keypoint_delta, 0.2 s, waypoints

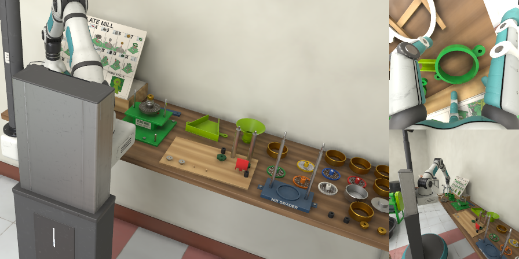R -473 1060 1877, 0 100 0, 36 0 93, 136, tips 0 -75 147, 110 -36 132, 45 61 147, -45 62 147, -109 -35 133. Base. Camera 1119, 7 53 84, 99 -13 0

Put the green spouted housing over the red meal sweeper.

R500522500499500496502499504t500499500i502499498m500500500r500499500l496499496 B500500500
